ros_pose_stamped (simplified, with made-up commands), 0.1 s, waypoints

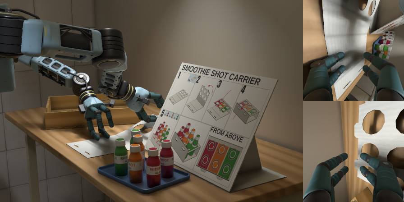R 637 44 77, 83 2 -56, -56 -1 -83, 28, tips 19 -20 131, 19 23 132, -19 24 132, -19 -20 131. L 434 64 35, 2 -80 -60, 0 -60 80, 43, tips 19 31 131, 19 -28 131, -19 -28 131, -19 31 131. Base. Camera -201 -1397 471, 48 85 -21, 87 -49 -3
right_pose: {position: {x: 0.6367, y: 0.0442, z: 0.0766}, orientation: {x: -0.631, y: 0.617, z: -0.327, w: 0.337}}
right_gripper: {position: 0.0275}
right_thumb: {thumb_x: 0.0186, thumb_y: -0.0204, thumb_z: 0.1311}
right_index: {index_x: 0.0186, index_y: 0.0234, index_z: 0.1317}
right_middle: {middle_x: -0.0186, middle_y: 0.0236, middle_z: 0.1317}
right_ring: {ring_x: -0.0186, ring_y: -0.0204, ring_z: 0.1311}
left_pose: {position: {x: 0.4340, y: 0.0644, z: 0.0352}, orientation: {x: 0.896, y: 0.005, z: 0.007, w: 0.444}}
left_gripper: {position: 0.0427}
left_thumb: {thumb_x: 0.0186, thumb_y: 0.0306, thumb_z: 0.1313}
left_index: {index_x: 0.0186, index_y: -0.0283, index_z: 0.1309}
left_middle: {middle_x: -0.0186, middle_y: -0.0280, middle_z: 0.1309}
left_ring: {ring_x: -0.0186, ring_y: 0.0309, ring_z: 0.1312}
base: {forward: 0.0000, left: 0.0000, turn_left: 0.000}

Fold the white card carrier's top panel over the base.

right_pose: {position: {x: 0.6200, y: 0.0425, z: 0.1190}, orientation: {x: -0.636, y: 0.619, z: -0.322, w: 0.329}}
right_gripper: {position: 0.0125}
right_thumb: {thumb_x: 0.0186, thumb_y: -0.0208, thumb_z: 0.1307}
right_index: {index_x: 0.0186, index_y: 0.0161, index_z: 0.1300}
right_middle: {middle_x: -0.0186, middle_y: 0.0152, middle_z: 0.1300}
right_ring: {ring_x: -0.0186, ring_y: -0.0209, ring_z: 0.1308}
left_pose: {position: {x: 0.4334, y: 0.0639, z: 0.0282}, orientation: {x: 0.895, y: 0.008, z: 0.003, w: 0.447}}
left_gripper: {position: 0.0664}
left_thumb: {thumb_x: 0.0186, thumb_y: 0.0308, thumb_z: 0.1313}
left_index: {index_x: 0.0186, index_y: -0.0523, index_z: 0.1309}
left_middle: {middle_x: -0.0186, middle_y: -0.0530, middle_z: 0.1309}
left_ring: {ring_x: -0.0186, ring_y: 0.0307, ring_z: 0.1315}
